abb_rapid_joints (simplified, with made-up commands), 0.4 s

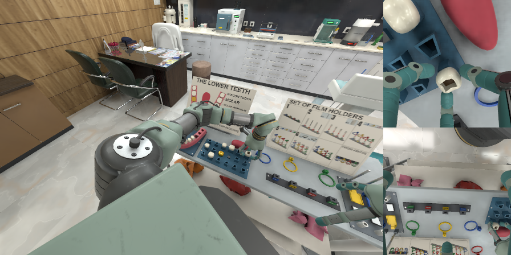R joints 92 33 -81 114 -126 121 131, 436 -120 255, 0 0 -100, 0 100 0, 142, tips 0 -82 147, 71 41 147, -71 41 147. L joints 64 31 -75 81 -145 105 40, 552 200 35, 0 0 -100, 89 45 0, 39, tips 0 27 146, 24 -13 147, -24 -14 147. Torso joints 452. Base. Head 54 46. Camera 74 66 646, 40 57 -72, 81 -58 0
T_ROB_R: MoveAbsJ [92.2,32.7,-81.4,114.3,-126.1,121.4,130.5], v10, fine, tool0;
T_ROB_R: g_MoveTo 142.1;
T_ROB_R: Set_thumb [0.0,-81.8,146.7];
T_ROB_R: Set_index [70.7,40.8,146.7];
T_ROB_R: Set_middle [-70.7,40.8,146.7];
T_ROB_L: MoveAbsJ [64.2,31.4,-75.3,80.6,-145.2,105.3,40.5], v10, fine, tool0;
T_ROB_L: g_MoveTo 38.5;
T_ROB_L: Set_thumb [0.0,27.2,146.3];
T_ROB_L: Set_index [23.7,-13.4,146.6];
T_ROB_L: Set_middle [-23.6,-14.0,146.7];
Set_torso [451.8];
Set_base [0.0,0.0,0.0];
Set_head [54.5,46.0];

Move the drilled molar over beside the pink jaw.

T_ROB_L: MoveAbsJ [64.2,31.4,-75.3,80.5,-145.1,105.3,40.4], v10, fine, tool0;
T_ROB_L: g_MoveTo 16.1;
T_ROB_L: Set_thumb [0.0,21.8,146.3];
T_ROB_L: Set_index [17.8,-10.7,146.6];
T_ROB_L: Set_middle [-17.2,-10.0,146.8];
Set_base [0.1,0.0,0.0];
